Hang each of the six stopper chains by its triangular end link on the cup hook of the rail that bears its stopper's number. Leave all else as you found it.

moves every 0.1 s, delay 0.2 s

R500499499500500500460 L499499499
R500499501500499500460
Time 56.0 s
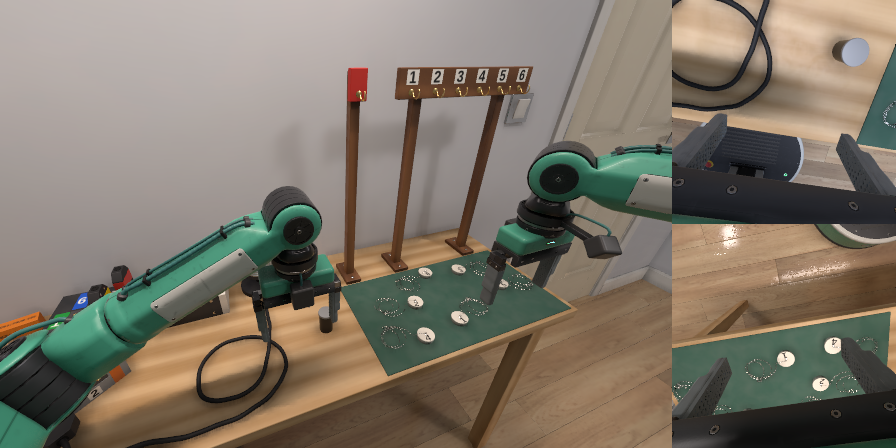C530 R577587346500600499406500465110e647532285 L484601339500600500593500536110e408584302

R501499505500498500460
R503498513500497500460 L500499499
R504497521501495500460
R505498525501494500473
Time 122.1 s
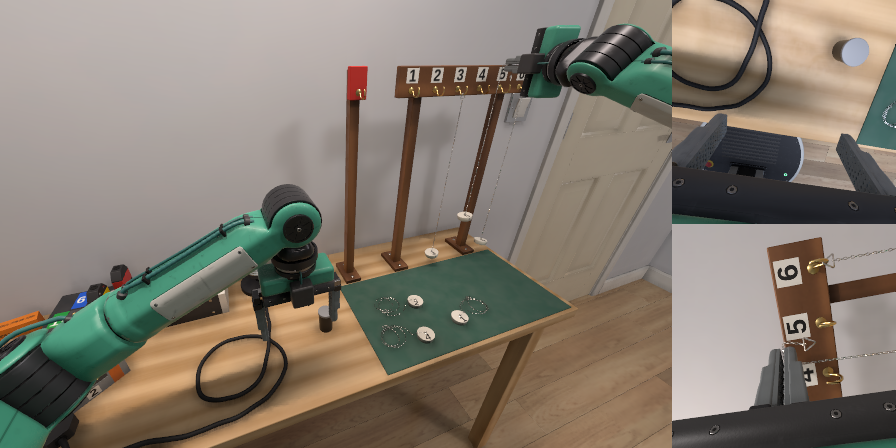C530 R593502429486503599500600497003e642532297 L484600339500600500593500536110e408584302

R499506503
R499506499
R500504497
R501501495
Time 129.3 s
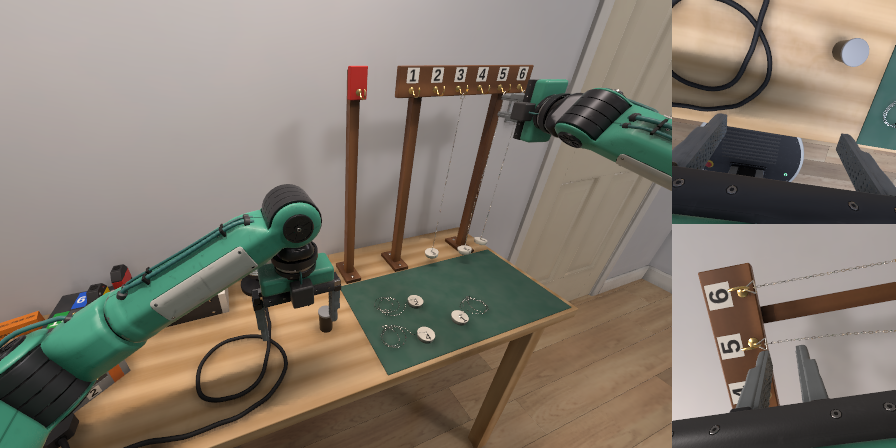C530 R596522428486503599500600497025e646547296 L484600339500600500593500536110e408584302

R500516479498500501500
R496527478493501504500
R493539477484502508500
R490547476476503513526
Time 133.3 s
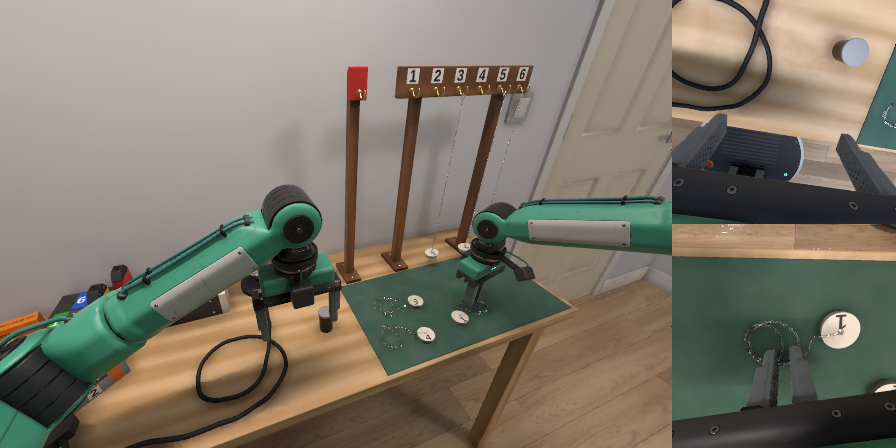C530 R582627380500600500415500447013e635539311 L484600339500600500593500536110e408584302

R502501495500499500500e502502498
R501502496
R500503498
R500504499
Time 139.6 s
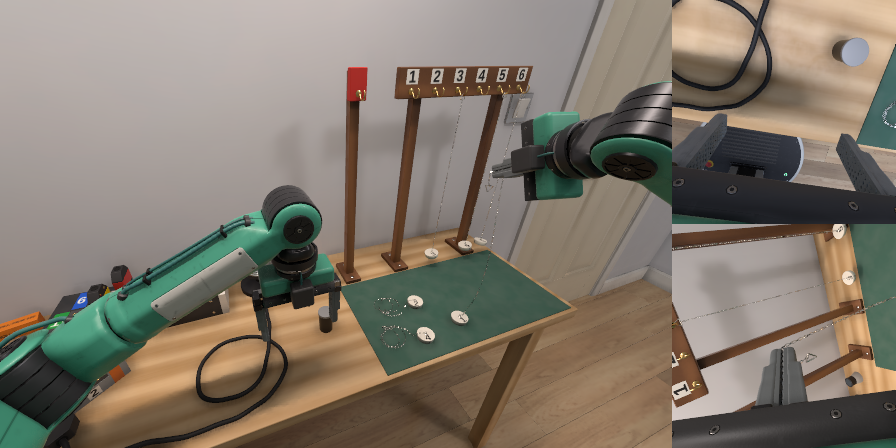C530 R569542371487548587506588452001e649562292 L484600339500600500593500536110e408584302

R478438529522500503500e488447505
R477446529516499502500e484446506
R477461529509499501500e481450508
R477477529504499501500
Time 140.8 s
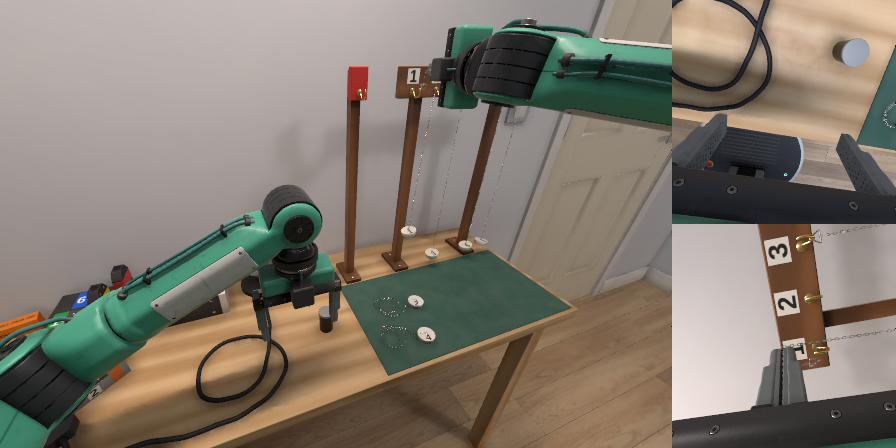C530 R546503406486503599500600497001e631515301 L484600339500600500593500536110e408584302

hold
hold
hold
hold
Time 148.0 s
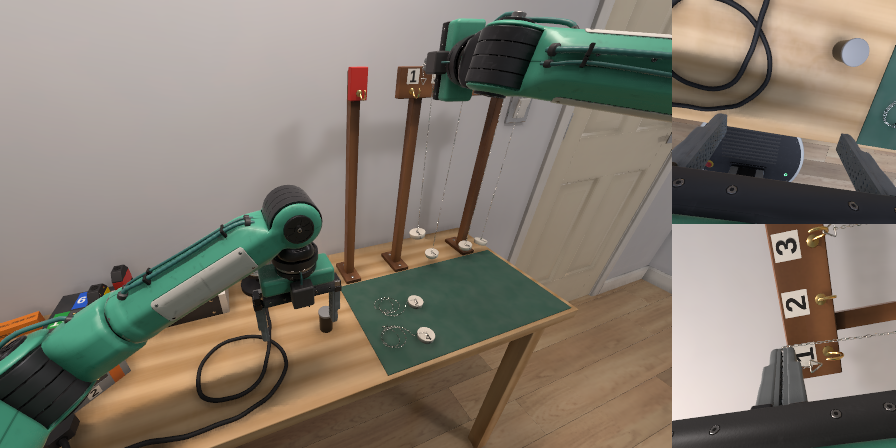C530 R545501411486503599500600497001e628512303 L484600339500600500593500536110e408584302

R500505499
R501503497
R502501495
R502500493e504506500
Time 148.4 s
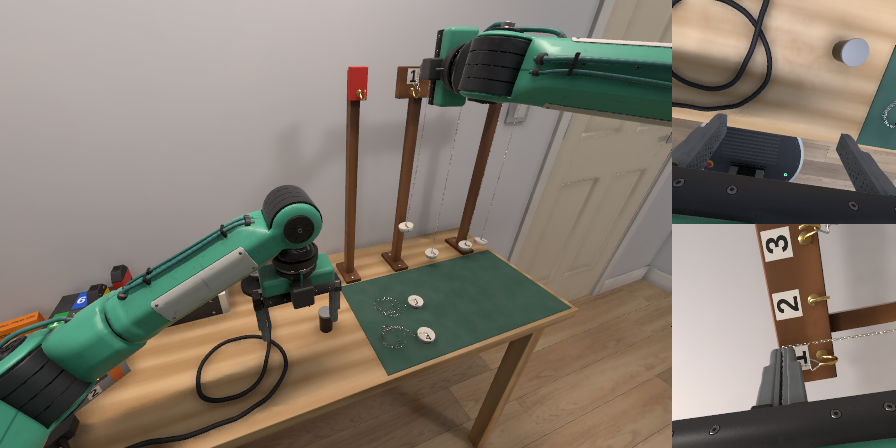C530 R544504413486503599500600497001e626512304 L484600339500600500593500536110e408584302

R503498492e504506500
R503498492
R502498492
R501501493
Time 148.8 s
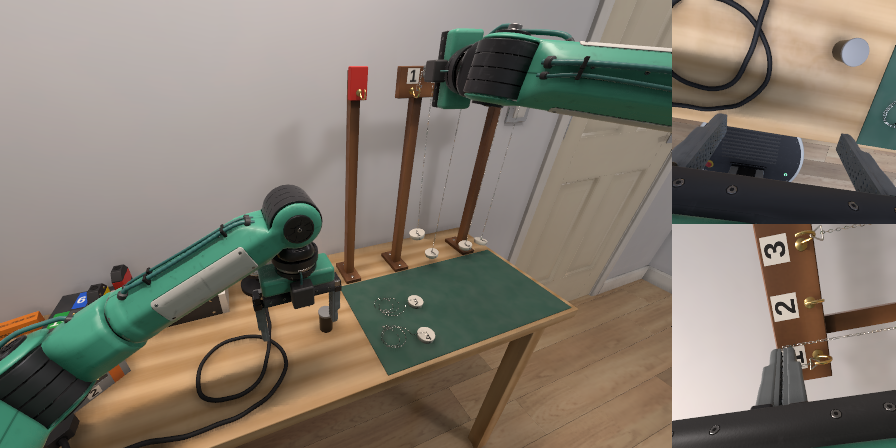C530 R545504411486503599500600497001e628514304 L484600339500600500593500536110e408584302

R500505495
R500509496
R500514497
R500518498
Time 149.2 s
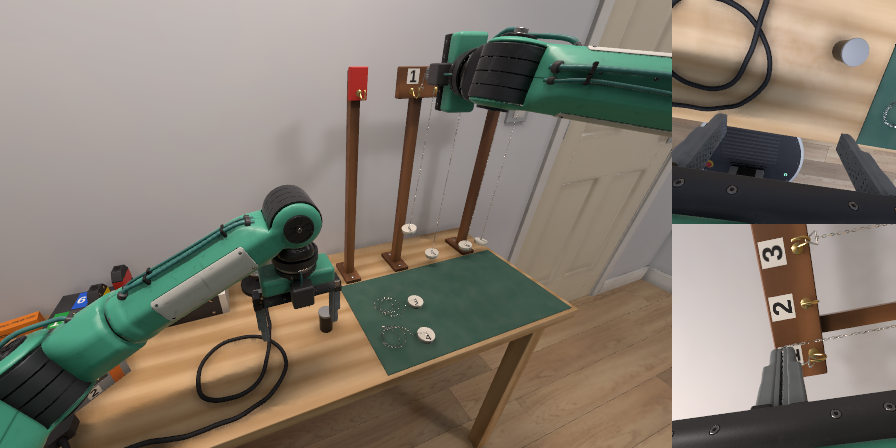C530 R546506409486503599500600497001e630516303 L484600339500600500593500536110e408584302

R500523499
R499527500
R499526500
R499521500
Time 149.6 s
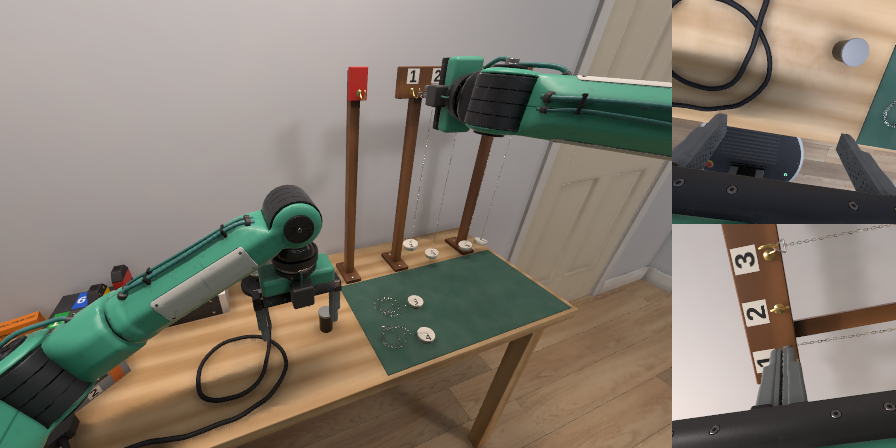C530 R546515409486503599500600497001e632519304 L484600339500600500593500536110e408584302

R498513500
R498507500
hold
hold
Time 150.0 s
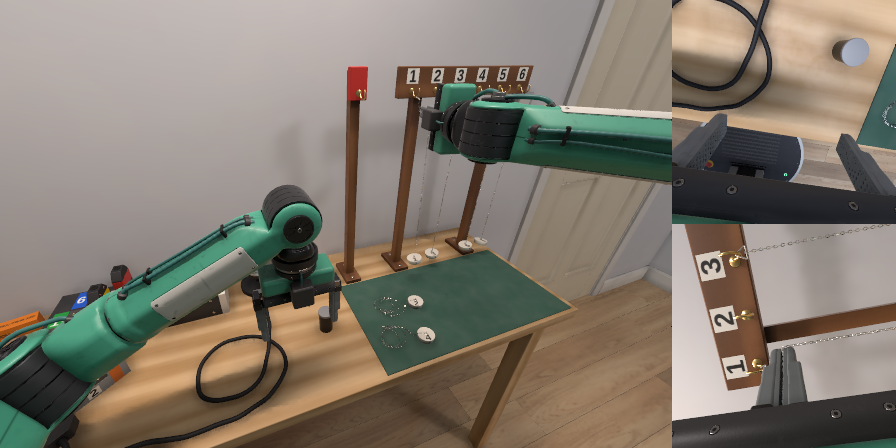C530 R546522409486503599500600497001e632523306 L484600339500600500593500536110e408584302

R500499499
hold
hold
hold
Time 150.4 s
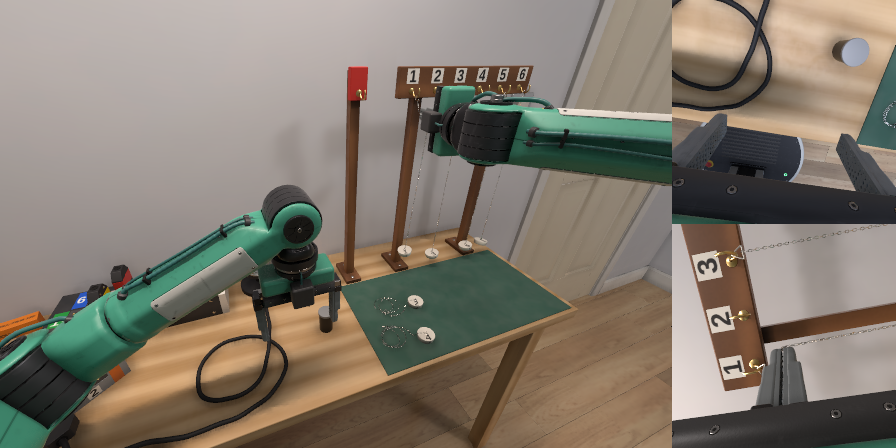C530 R546523410486503599500600497001e632523306 L484600339500600500593500536110e408584302

hold
hold
hold
hold
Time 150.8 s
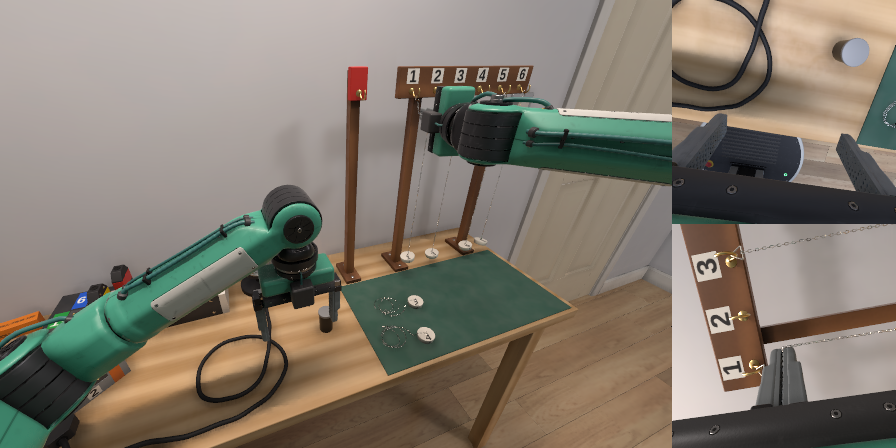C530 R546523410486503599500600497001e632523306 L484600339500600500593500536110e408584302

hold
hold
hold
hold
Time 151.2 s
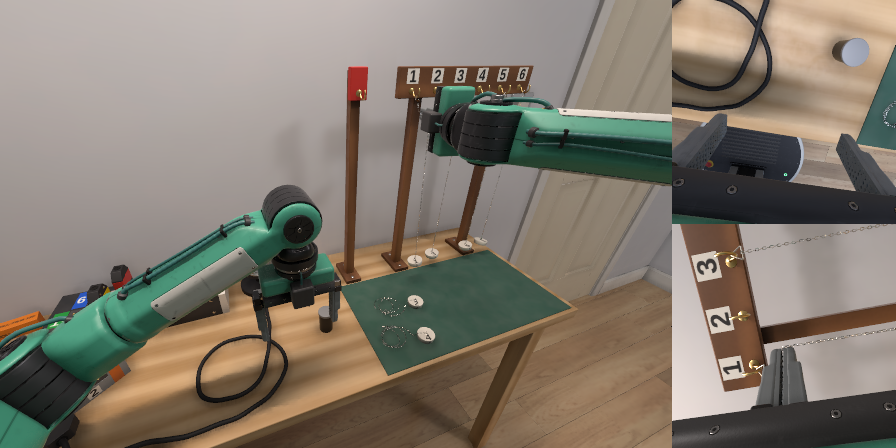C530 R546523410486503599500600497001e632523306 L484600339500600500593500536110e408584302

hold
hold
hold
hold
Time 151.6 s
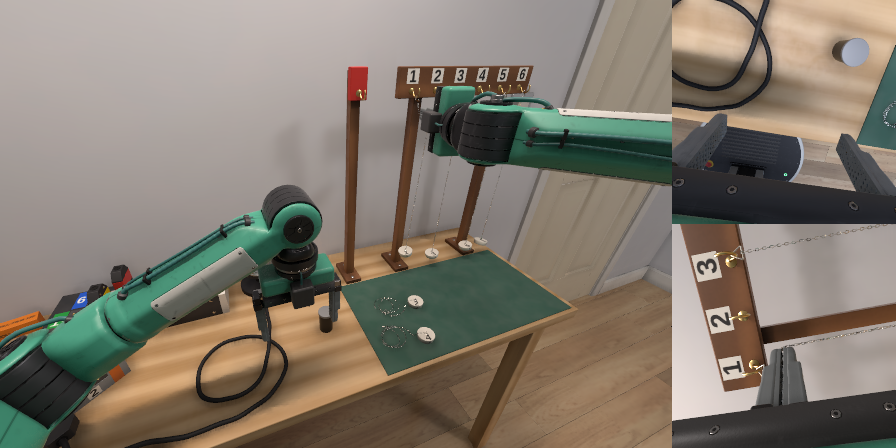C530 R546523410486503599500600497001e632523306 L484600339500600500593500536110e408584302

hold
hold
hold
hold
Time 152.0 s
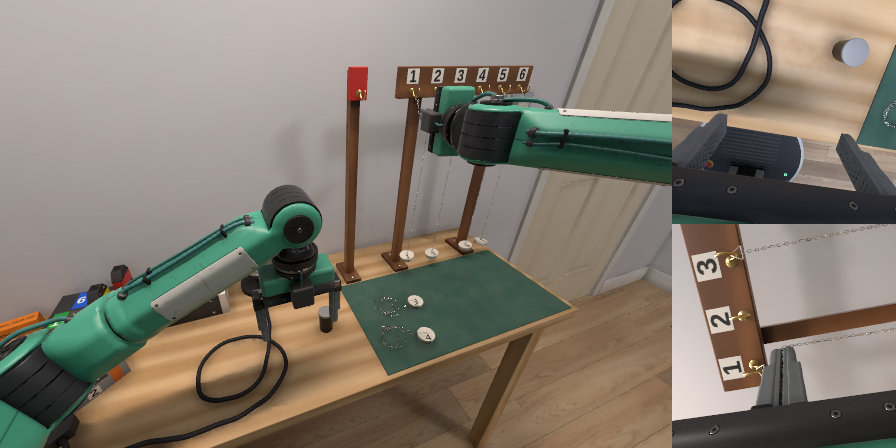C530 R546523410486503599500600497001e632523306 L484600339500600500593500536110e408584302

hold
hold
hold
hold
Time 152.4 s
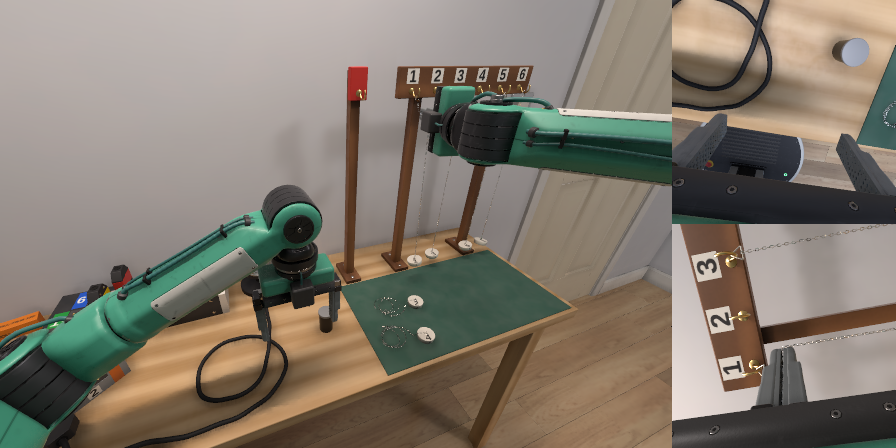C530 R546523410486503599500600497001e632523306 L484600339500600500593500536110e408584302

hold
hold
hold
hold
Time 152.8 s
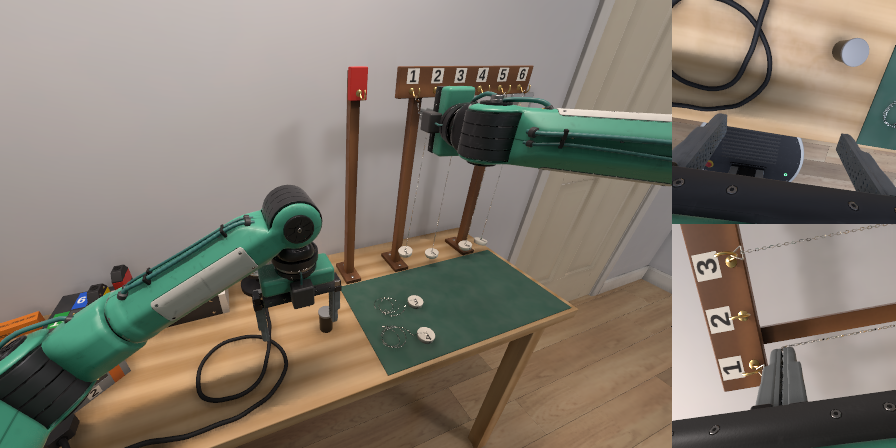C530 R546523410486503599500600497001e632523306 L484600339500600500593500536110e408584302

hold
hold
hold
hold
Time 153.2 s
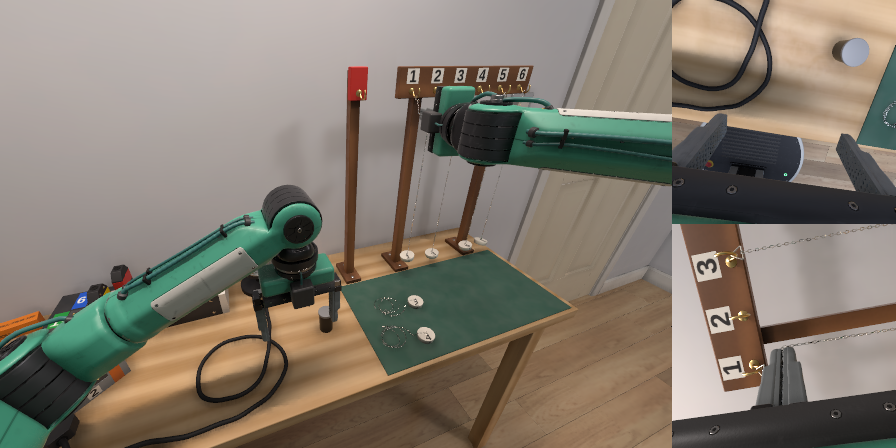C530 R546523410486503599500600497001e632523306 L484600339500600500593500536110e408584302

hold
hold
hold
hold
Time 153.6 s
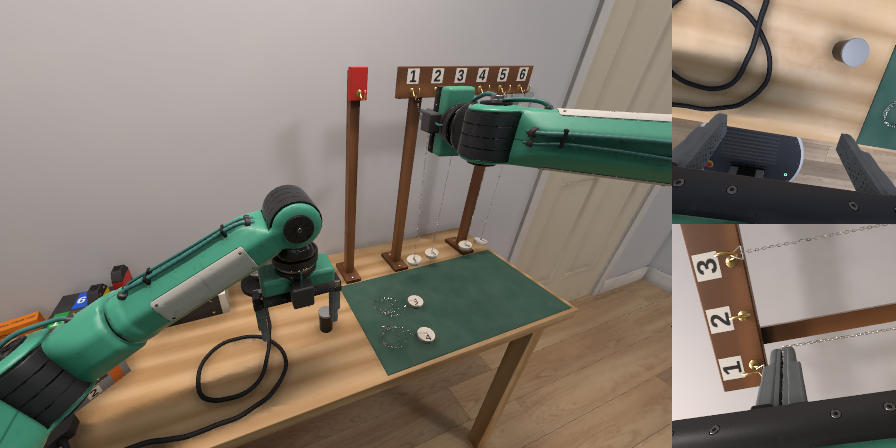C530 R546523410486503599500600497001e632523306 L484600339500600500593500536110e408584302

hold
hold
hold
hold
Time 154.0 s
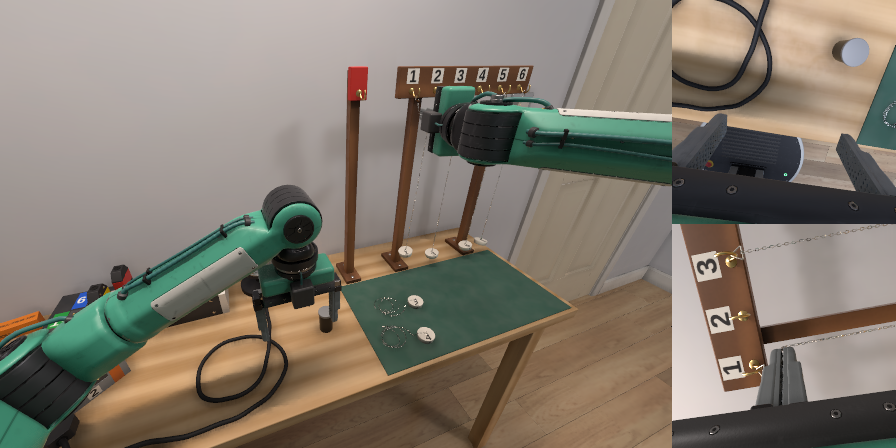C530 R546523410486503599500600497001e632523306 L484600339500600500593500536110e408584302

R499499498500500500523
R499499496
R499499495501500500500
R501499493
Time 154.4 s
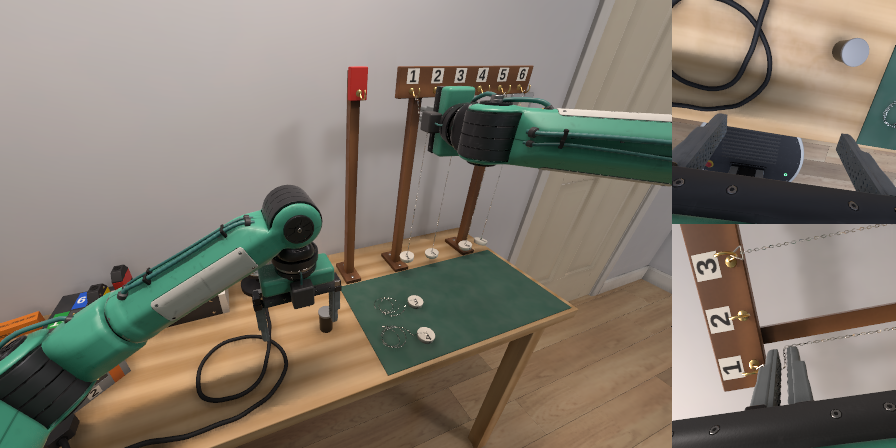C530 R546524409486503599500600497018e632523306 L484600339500600500593500536110e408584302

R502499491
R503502487
R503507483499500501500
R500518482497500502500e509515498
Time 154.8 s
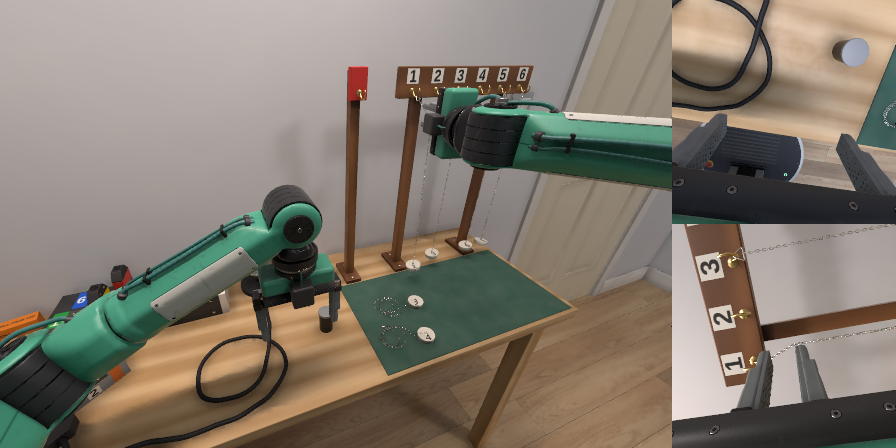C530 R547524407486502599500600498024e634524305 L484600339500600500593500536110e408584302

R497529482493500505500
R493542483483502511500
R492551483473504516526
R491558483465507518500
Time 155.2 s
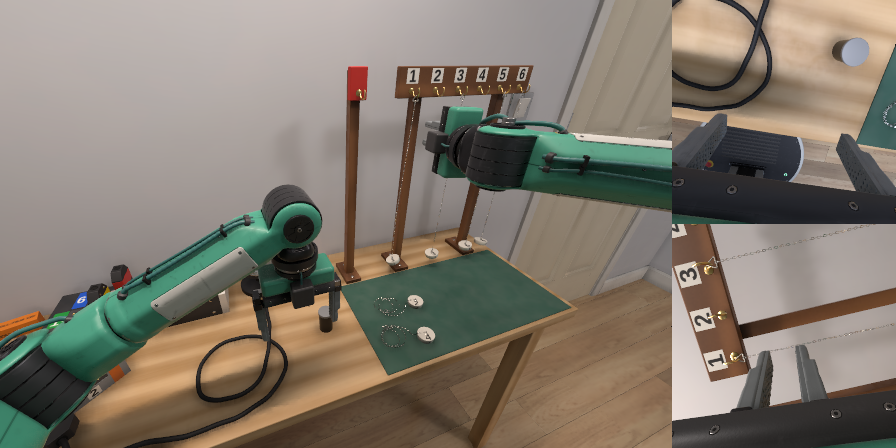C530 R546534400486509599494599490024e637530304 L484600339500600500593500536110e408584302

R491563483460510519500e486487512
R490566484458514518500e480485518
R490566485457517515500e475485522
R489565487458519512500e469486528
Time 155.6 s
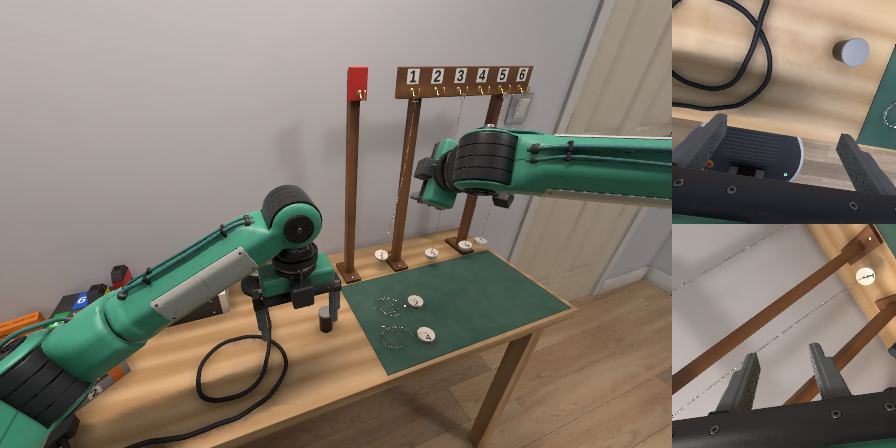C530 R543559393488554583465576446050e634526306 L484600339500600500593500536110e408584302

R488565488459521510500e465491533
R487565489460524507500e460497538
R488566490463525504500e458506540
R488569490470525502500e461514538
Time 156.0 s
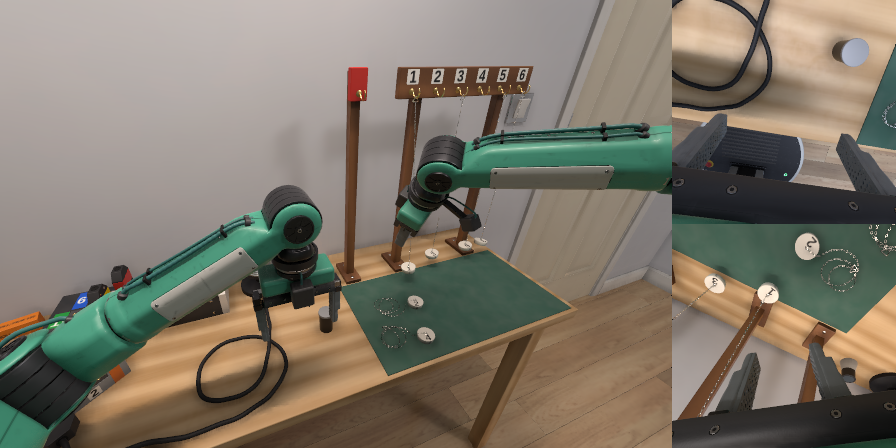C530 R539588388495591540436528428050e622521317 L484600339500600500593500536110e408584302

R489571490478524501500e466521534
R491559492488518500500
R494541494496512500500
R497521495500506500500
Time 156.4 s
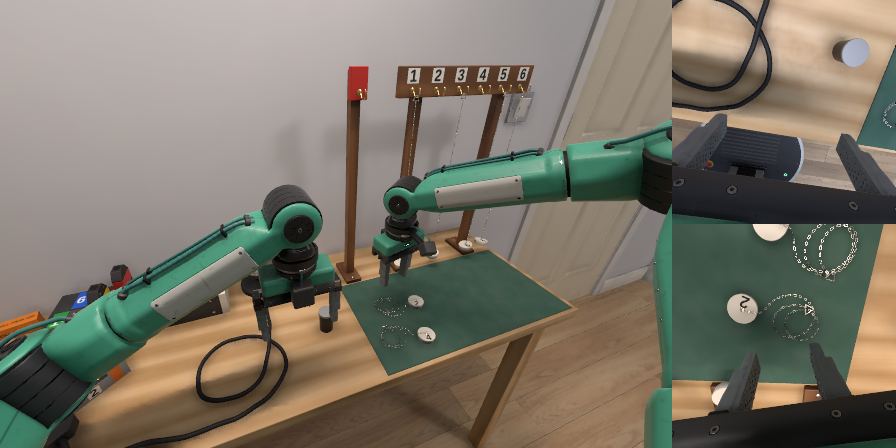C530 R534617384500600502413501450050e606525332 L484600339500600500593500536110e408584302

R499508497
hold
hold
hold
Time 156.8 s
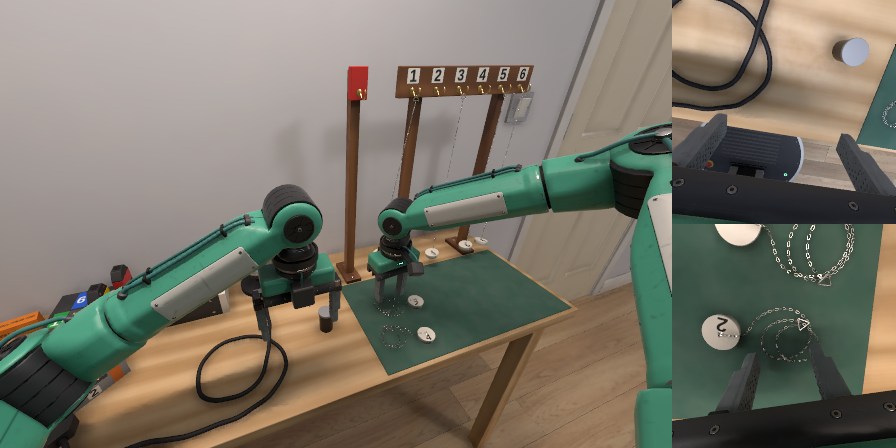C530 R533626383500600501410500457050e602529336 L484600339500600500593500536110e408584302

hold
hold
R500498499
hold
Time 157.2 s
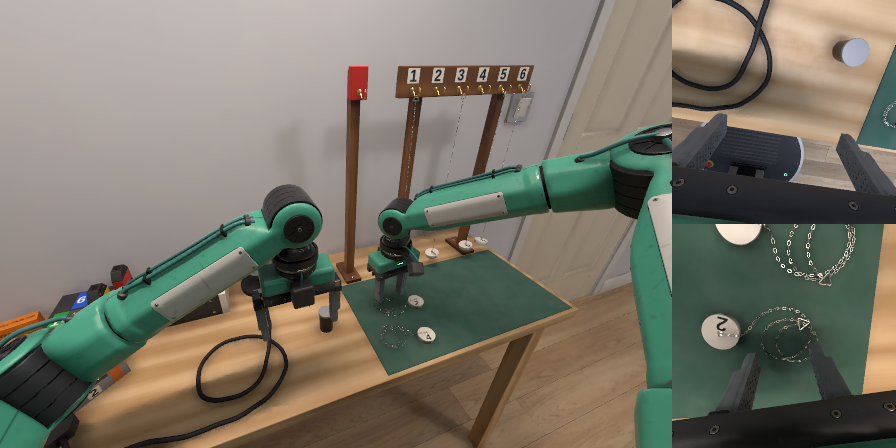C530 R533625383500600501410500457050e602529336 L484600339500600500593500536110e408584302

hold
hold
hold
hold
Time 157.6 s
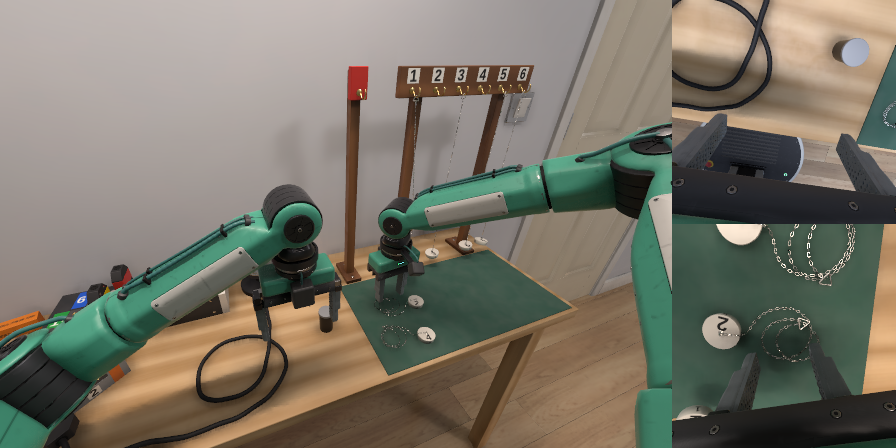C530 R533625384500600501410500457050e602529336 L484600339500600500593500536110e408584302

hold
hold
hold
hold
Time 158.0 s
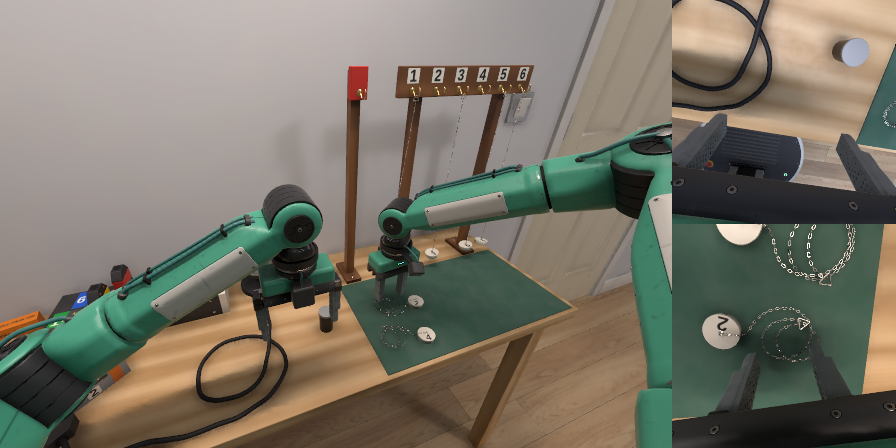C530 R533625384500600501410500457050e602529336 L484600339500600500593500536110e408584302

hold
hold
R500499499500500500462
R501500499500501500500
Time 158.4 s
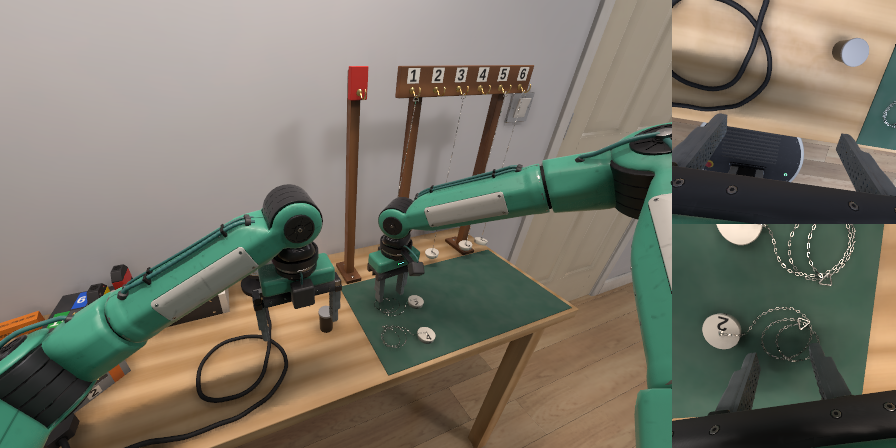C530 R533625384500600501410500457050e602529336 L484600339500600500593500536110e408584302

R502501499500503500500
R502502498500503500500
R502503498500503500500
R502503498500503500500
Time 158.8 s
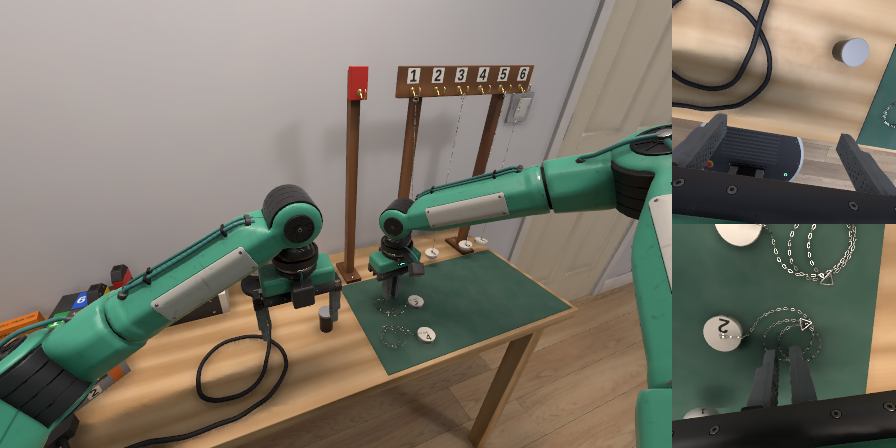C530 R534626384500600500409500459012e602529336 L484600339500600500593500536110e408584302

R502503498500503500500
R502502498500503500500
R502502499500503500500
R501503499500502500500
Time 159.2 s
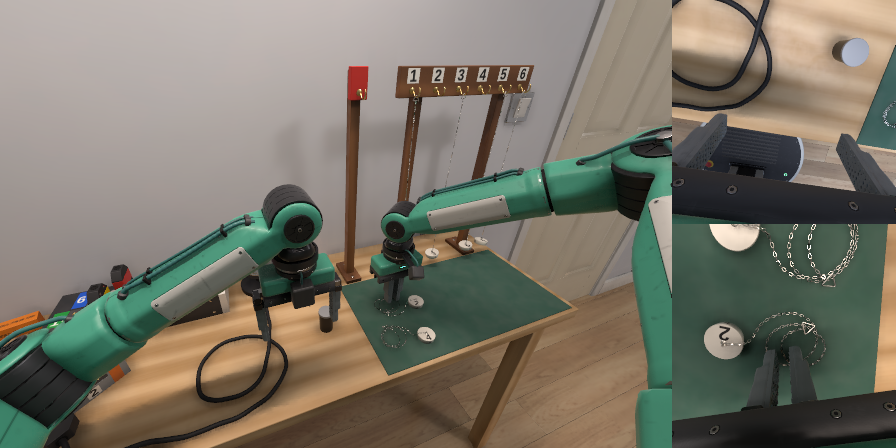C530 R535628383500600500407500463012e603530336 L484600339500600500593500536110e408584302

R500504499
R500503499
R500503499
R500503499
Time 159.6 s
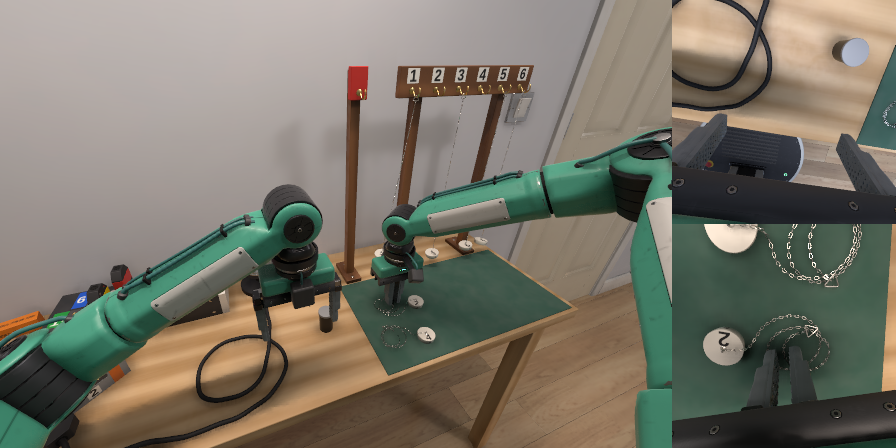C530 R535630383500600500406500465012e603530336 L484600339500600500593500536110e408584302

R499504499
R500499499
hold
hold
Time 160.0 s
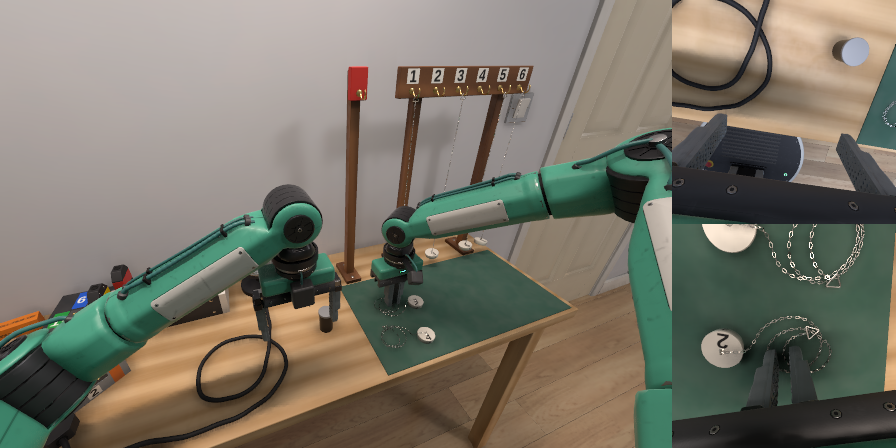C530 R535630383500600500406500465012e602531337 L484600339500600500593500536110e408584302

hold
hold
R499499499
hold
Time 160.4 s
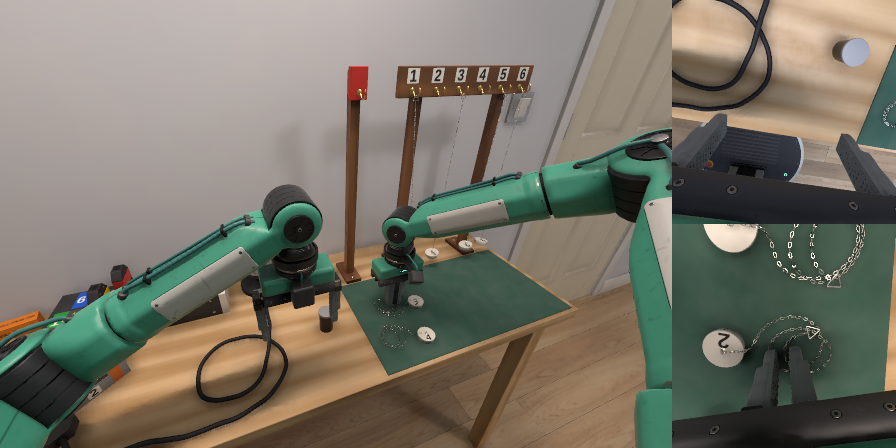C530 R535630383500600500406500465012e602531336 L484600339500600500593500536110e408584302

R499499499500500500522
R500499499
R502500499
R503500500
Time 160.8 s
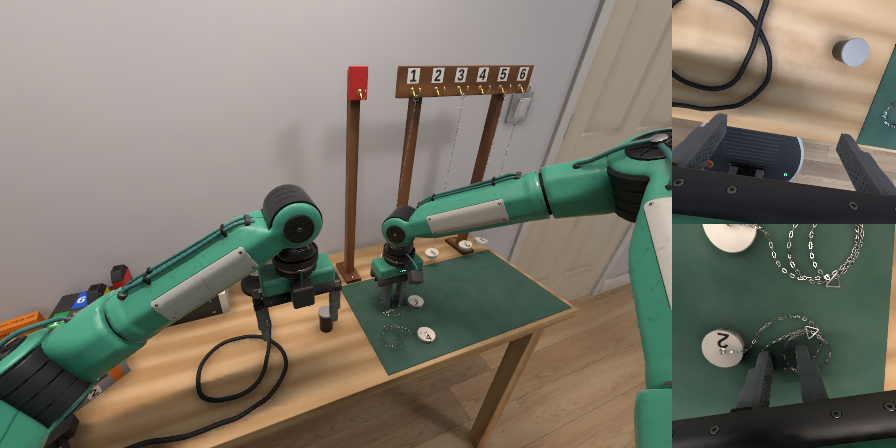C530 R535630383500600500406500465033e602531337 L484600339500600500593500536110e408584302

R503498500
R503495500
R500493499
R496494497
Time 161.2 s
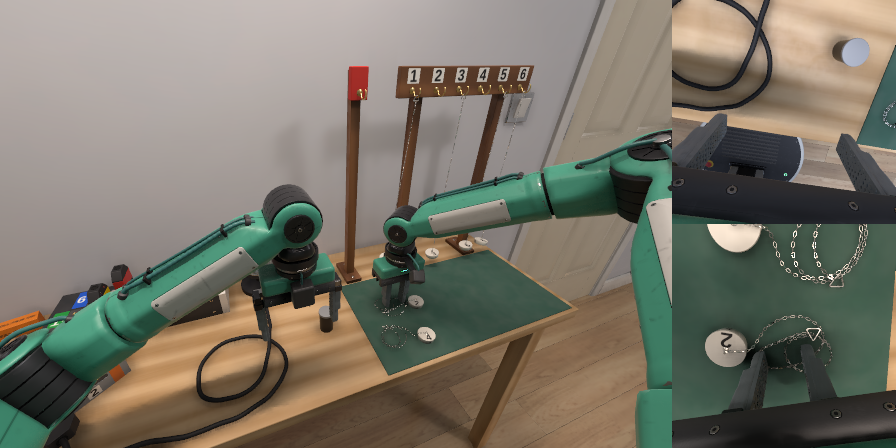C530 R536630383500600500406500465034e603531336 L484600339500600500593500536110e409584302

R494497497
hold
hold
R500498499500500500478
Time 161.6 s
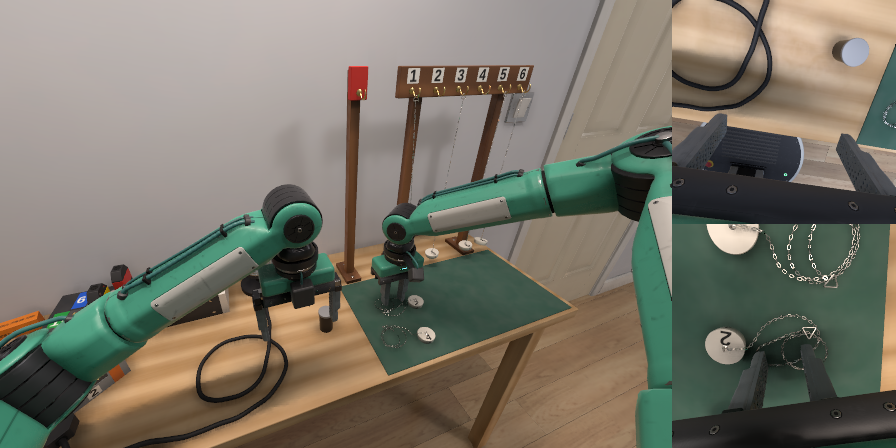C530 R535629383500600500406500465034e603530336 L484600339500600500593500536110e408584302

hold
hold
hold
R500500499
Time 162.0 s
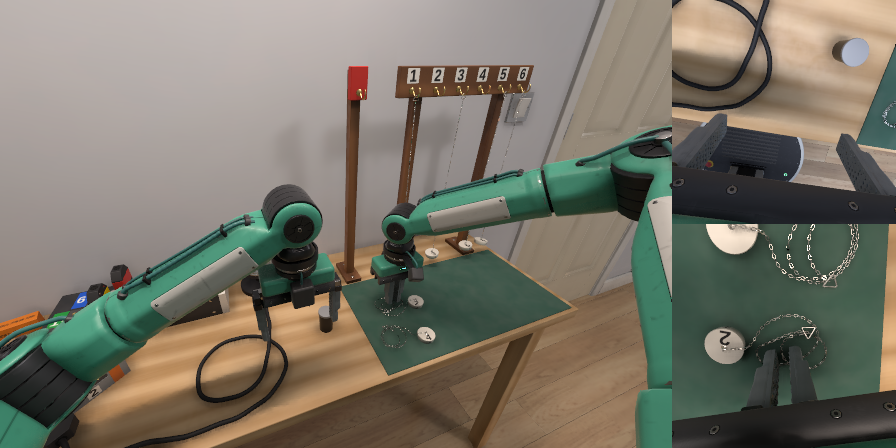C530 R535628383500600500406500465012e603530336 L484600339500600500593500536110e408584302

R500504499
R500509499
R499507499
hold
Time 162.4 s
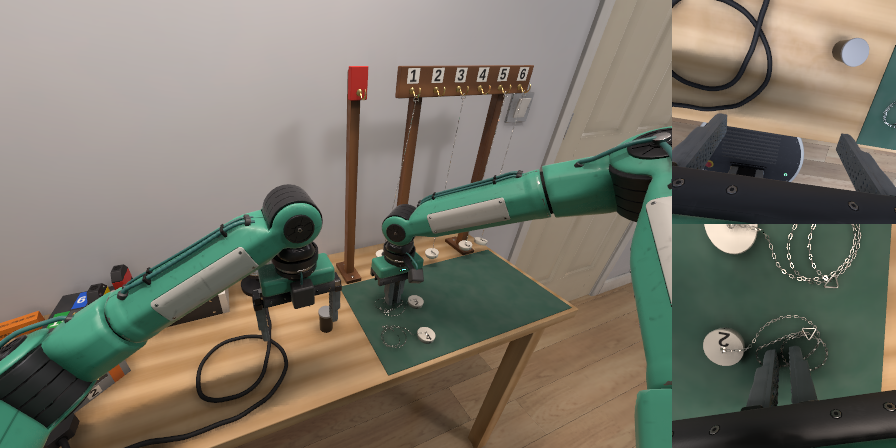C530 R535630383500600500406500465012e603530336 L484600339500600500593500536110e408584302

hold
hold
R500502498500500500497
hold
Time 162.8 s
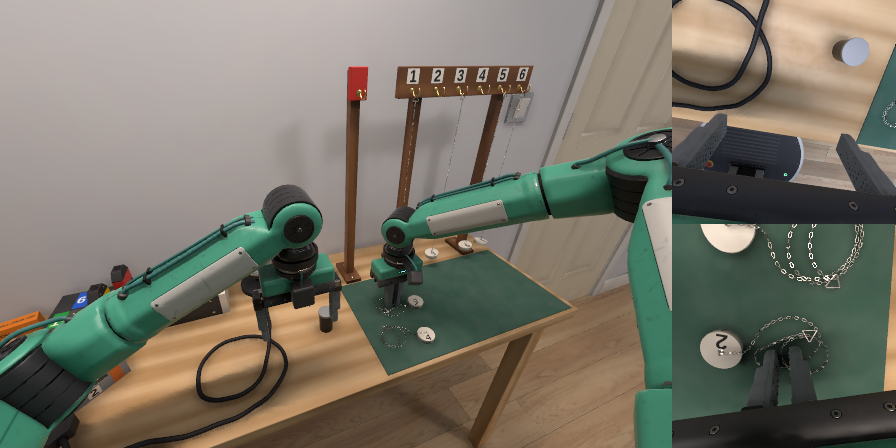C530 R535631383500600500406500465012e602531337 L484600339500600500593500536110e408584302

R500502499500500500497
hold
hold
hold
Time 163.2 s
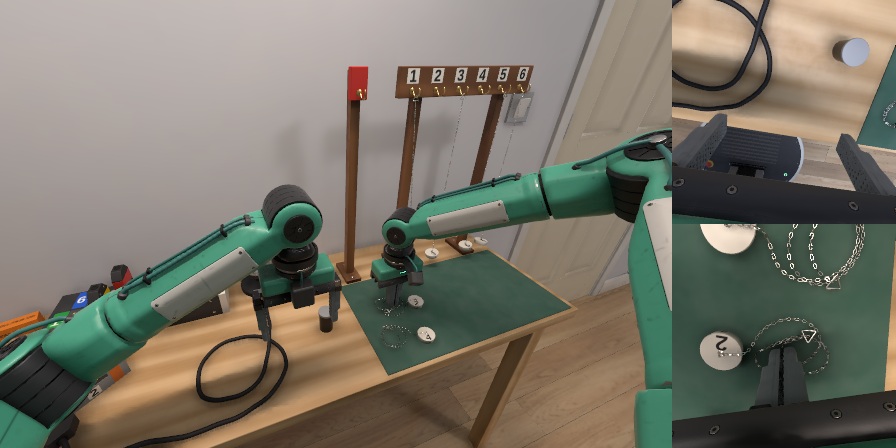C530 R535631383500600500406500465002e602531337 L484600339500600500593500536110e408584302

hold
hold
R495491493
R492478487
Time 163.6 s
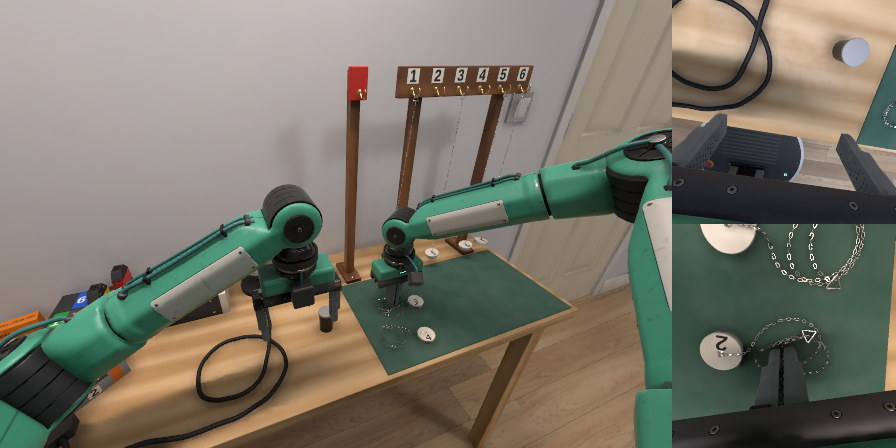C530 R535631383500600500406500465002e602531337 L484600339500600500593500536110e408584302

R493460487500496500500
R497446491501491500500
R504438497506480500500
R511435501511469499500
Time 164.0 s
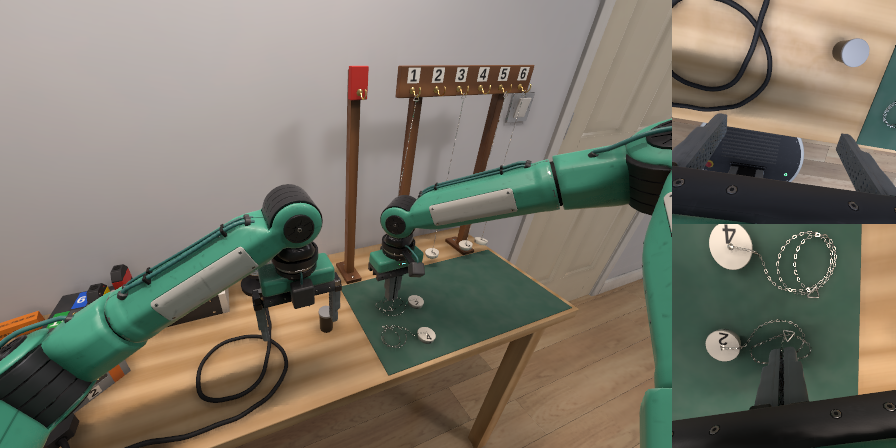C530 R533620379499600500408500461002e604527334 L484600339500600500593500536110e408584302

R518434503518461497500e535494470
R523434504525457494500
R525434505530456490500
R525434505533458486500
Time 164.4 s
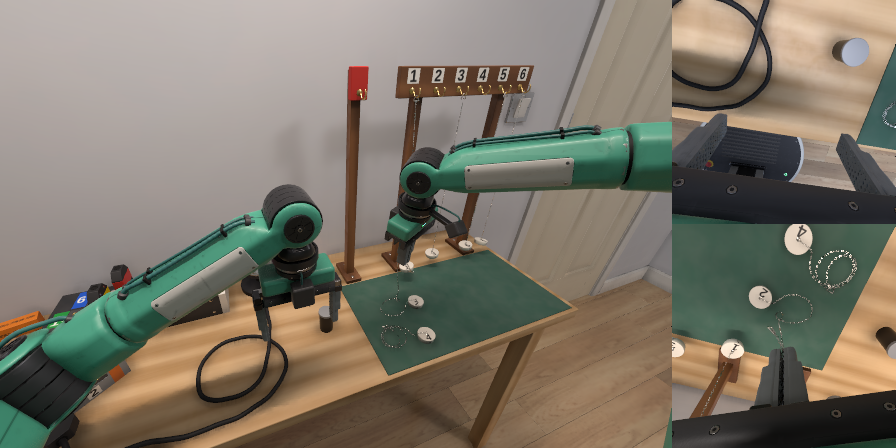C530 R538593380497598520436513425002e615521323 L484600339500600500593500536110e409584302

R522434504534464483500e535518467
R518434503534471483500e530522473
R510434503534481487500e522518479
R504434504534490493500e514513485
